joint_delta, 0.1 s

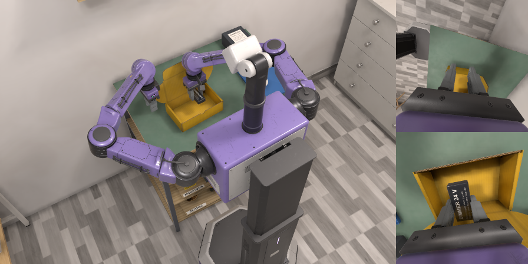R joints 89 22 84 84 -60 -100 91, 531 -49 101, 0 0 -100, -4 100 0, 40. L joints 106 46 80 103 -44 -109 3, 500 179 208, 1 0 -100, 100 4 1, 30. Torso joints 742. Base. Camera -555 497 1475, 53 -26 -81, -51 -86 -6

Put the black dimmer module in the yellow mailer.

R468492484483458540478497 L500500500499500500499500 B500500500
